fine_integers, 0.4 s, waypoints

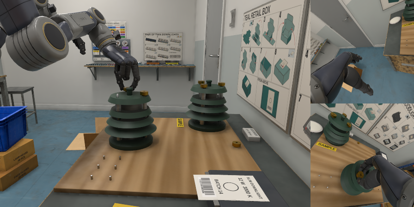R 462 -159 186, 0 0 -100, 46 -89 0, 17, tips 14 31 124, 24 64 125, 6 63 125, -11 43 56, -22 41 51. L 435 274 289, 0 0 -100, -100 0 0, 96, tips 15 12 123, 21 -106 124, 4 -106 125, -13 -107 122, -28 -104 102. Base. Camera 67 -813 321, 60 76 -25, 79 -62 0
46229,-15870,18624,30499,7505,-45,1734,1448,3099,12411,2390,6399,12520,570,6267,12497,-1054,4299,5577,-2193,4139,5105,43503,27386,28906,22207,-22210,-21,9600,1501,1198,12309,2112,-10566,12423,400,-10620,12530,-1257,-10690,12154,-2817,-10437,10222,0,0,0

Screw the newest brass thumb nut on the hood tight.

46313,-15971,18682,28983,12181,-88,2272,1446,2741,12457,2405,6746,12557,569,6592,12519,-1077,4327,5533,-2148,4135,5111,43570,27413,28861,22209,-22212,-16,9600,1501,1198,12309,2112,-10566,12423,400,-10620,12530,-1257,-10690,12154,-2817,-10436,10223,17,-1,-1
